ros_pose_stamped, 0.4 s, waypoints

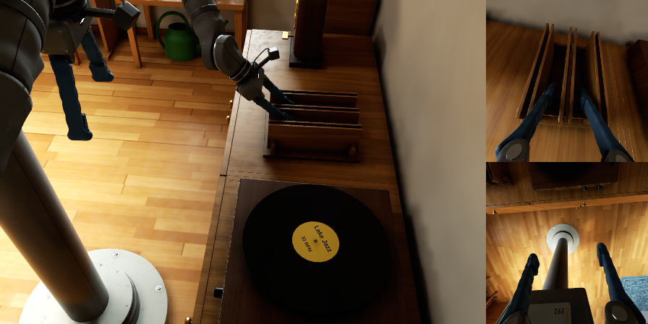R 327 -94 418, 0 0 -100, 9 -100 0, 124. L 643 303 80, 71 0 -70, 0 -100 0, 45. Camera 618 -581 850, -7 67 -74, 99 11 0
right_pose: {position: {x: 0.3269, y: -0.0939, z: 0.4185}, orientation: {x: -0.999, y: -0.043, z: 0.001, w: 0.001}}
right_gripper: {position: 0.1240}
left_pose: {position: {x: 0.6426, y: 0.3032, z: 0.0801}, orientation: {x: -0.923, y: 0.002, z: -0.384, w: 0.002}}
left_gripper: {position: 0.0454}

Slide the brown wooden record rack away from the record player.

right_pose: {position: {x: 0.3268, y: -0.0939, z: 0.4185}, orientation: {x: -0.999, y: -0.043, z: 0.001, w: 0.001}}
left_pose: {position: {x: 0.6125, y: 0.3033, z: 0.1287}, orientation: {x: -0.923, y: 0.002, z: -0.384, w: 0.002}}
